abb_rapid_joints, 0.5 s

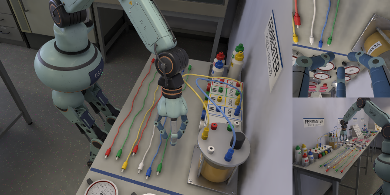R joints 29 41 82 -15 35 -7, 534 -361 134, 14 -31 -94, 97 -15 20, 31, tips 0 -24 146, 20 12 146, -21 12 147. Torso joints 289. Base. Camera 602 -827 756, -23 69 -69, 95 31 -1
MoveAbsJ [28.9,41.2,82.2,-14.8,35.3,-6.6], vmax, fine, tool0;
g_MoveTo 31.3;
Set_thumb [0.0,-23.8,146.4];
Set_index [20.1,11.8,146.5];
Set_middle [-20.8,11.6,147.1];
Set_torso [288.7];
Set_base [0.0,0.0,0.0];

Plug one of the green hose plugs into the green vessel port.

MoveAbsJ [31.0,53.5,63.8,-15.8,53.3,-24.5], vmax, fine, tool0;
Set_thumb [0.0,-24.2,146.1];
Set_index [20.0,11.8,146.5];
Set_middle [-21.5,12.1,146.5];
Set_base [0.2,0.0,0.0];
